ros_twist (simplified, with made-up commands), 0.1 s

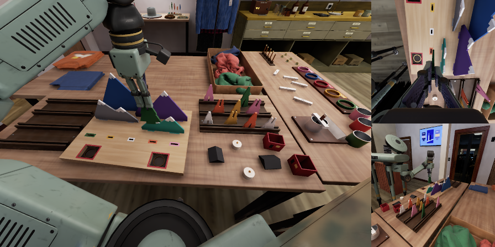R 566 -46 1068, 0 0 -100, 88 -47 0, 5. Base. Camera 229 -31 1308, 63 -27 -73, -39 -92 0

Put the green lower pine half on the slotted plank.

twist: {linear: {x: 0.077, y: 0.228, z: -0.037}, angular: {x: -0.03, y: -0.01, z: -0.05}}
gripper: {position: 0.000}
cmd_vel: {linear: {x: 0.000, y: 0.000}, angular: {z: 0.00}}
